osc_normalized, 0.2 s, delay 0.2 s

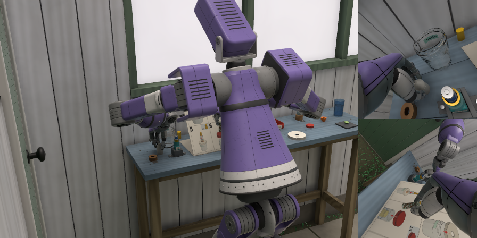R 429 -124 146, 43 -1 -90, 2 100 0, 2, tips 15 34 124, 16 58 126, 7 45 62, -10 43 56. L 525 150 42, 0 0 -100, -97 -26 0, 27, tips 15 -26 124, 23 -69 125, 6 -68 125, -10 -40 66. Base. Camera -1179 708 863, 87 -34 -36, -37 -93 -3

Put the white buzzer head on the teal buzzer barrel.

[0.000, 0.000, 0.000, 0.000, 0.000, 0.000, 1.00, 0.000, 0.000, 0.000, 0.000, 0.000, 0.000, 0.000, 0.000, 0.000, 0.000, 0.000, 0.000, 0.001, 0.000, 0.050, 0.000, 0.000, 0.042, 0.79, 0.000, -0.001, -0.005, 0.001, -0.003, -0.005, 0.000, -0.013, -0.005, 0.000, 0.000, 0.000, 0.000, 0.000, 0.000]
